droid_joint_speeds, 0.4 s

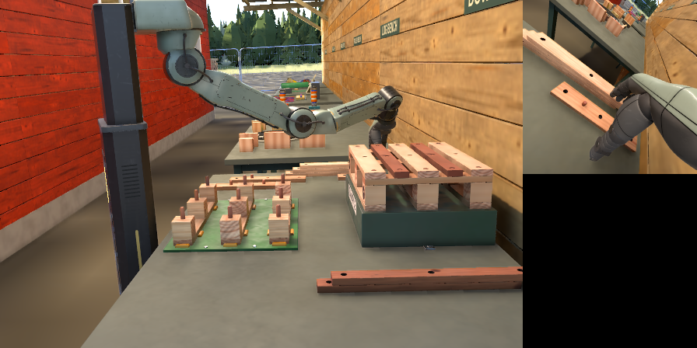R joints 4 56 50 35 -91 -65, 805 73 90, 0 0 -100, 40 92 0, 115, tips 19 -13 148, 28 125 149, 5 126 150, -17 125 145. Torso joints 567. Base. Camera -221 -1474 459, 33 92 -22, 94 -35 -5

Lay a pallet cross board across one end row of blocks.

[0.01, -0.04, -0.16, 0.00, 0.16, -0.12, 0.00, 0.000, 0.000, 0.000, 0.000, 0.000, 0.000, 0.000, 0.000, 0.000, 0.000, 0.000, 0.000, 0.000, 0.000, 0.000, 0.000]
